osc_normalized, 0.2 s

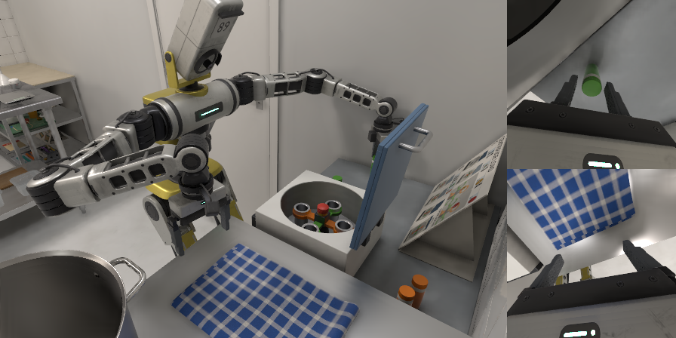R 390 -310 216, 0 0 -100, -17 -98 0, 110. L 487 512 82, 0 0 -100, 64 -77 0, 51. Base. Camera 837 -663 714, -55 66 -51, 78 63 -3

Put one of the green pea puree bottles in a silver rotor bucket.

[0.000, 0.000, 0.000, 0.000, 0.000, 0.000, -1.00, -0.002, 0.000, -0.058, -0.001, 0.003, 0.008, 0.08, 0.000, 0.000, 0.000]
